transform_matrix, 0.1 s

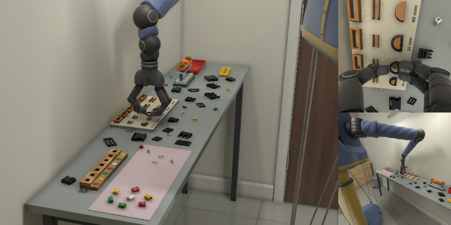R 600 -492 33, 1 -2 -100, -95 31 -2, 19, tips 0 -22 159, 15 20 160, -15 19 160. Base. Camera 648 1337 722, -6 -93 -35, -100 6 1
matrix: -0.314 -0.949 0.012 0.600 -0.949 0.314 -0.017 -0.492 0.013 -0.016 -1.000 0.033; gripper: 0.019; thumb: 0.000 -0.022 0.159; index: 0.015 0.020 0.160; middle: -0.015 0.019 0.160
base: 0.000 0.000 0.000

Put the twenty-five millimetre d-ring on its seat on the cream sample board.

matrix: -0.314 -0.949 0.020 0.600 -0.949 0.314 -0.008 -0.491 0.001 -0.022 -1.000 0.026; gripper: 0.004; thumb: 0.000 -0.016 0.156; index: 0.015 0.014 0.157; middle: -0.015 0.014 0.158
